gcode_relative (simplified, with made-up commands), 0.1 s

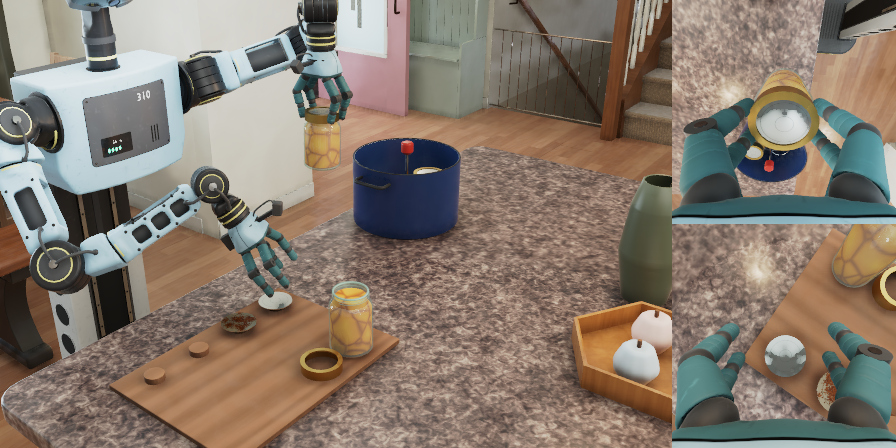R 482 52 89, 46 32 -83, 57 -82 0, 92, tips 18 -54 131, 19 54 131, -19 54 131, -19 -54 131. L 382 301 332, 0 -1 -100, -100 -4 0, 58, tips 19 37 131, 19 -38 131, -19 -37 131, -19 36 131. Base. Camera 1426 -877 808, -59 69 -42, 76 64 -2

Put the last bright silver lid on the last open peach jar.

T1 G91 G1 X0.0 Y0.0 Z0.0 A0.0 B0.0 C0.0 S92.2
T2 G91 G1 X0.1 Y24.3 Z-0.2 A0.0 B0.1 C2.6 S43.3
